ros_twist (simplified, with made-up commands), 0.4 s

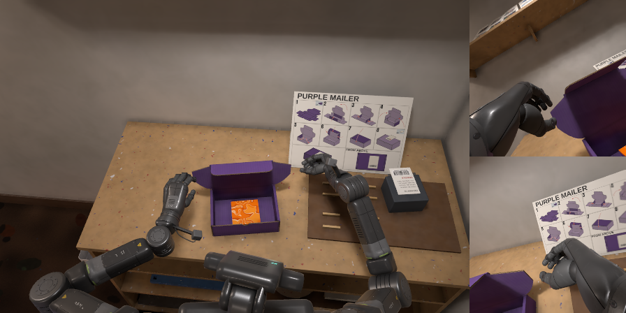R 612 -213 172, 33 75 -58, 91 -41 -1, 12, tips 15 34 125, 21 60 125, 4 61 125, -12 61 122, -28 62 109. L 522 163 211, 75 -29 -60, -62 3 -79, 24, tips 15 -27 124, 21 -67 125, 4 -66 125, -13 -67 122, -28 -69 110. Base. Camera -202 -14 1241, 63 3 -77, -1 -100 -5

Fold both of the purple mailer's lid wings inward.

right_twist: {linear: {x: 0.001, y: -0.001, z: -0.001}, angular: {x: 0.00, y: 0.00, z: 0.00}}
right_gripper: {position: 0.012}
right_thumb: {thumb_x: 0.000, thumb_y: 0.000, thumb_z: 0.000}
right_index: {index_x: 0.000, index_y: 0.000, index_z: 0.000}
right_middle: {middle_x: 0.000, middle_y: 0.000, middle_z: 0.000}
right_ring: {ring_x: 0.000, ring_y: 0.000, ring_z: 0.000}
right_little: {little_x: 0.000, little_y: 0.000, little_z: 0.000}
left_twist: {linear: {x: 0.049, y: 0.040, z: -0.025}, angular: {x: -0.52, y: 0.47, z: 0.12}}
left_gripper: {position: 0.024}
left_thumb: {thumb_x: 0.000, thumb_y: 0.000, thumb_z: 0.000}
left_index: {index_x: 0.000, index_y: 0.000, index_z: 0.000}
left_middle: {middle_x: 0.000, middle_y: 0.000, middle_z: 0.000}
left_ring: {ring_x: 0.000, ring_y: 0.000, ring_z: 0.000}
left_little: {little_x: 0.000, little_y: 0.000, little_z: 0.000}
cmd_vel: {linear: {x: 0.000, y: 0.000}, angular: {z: 0.000}}
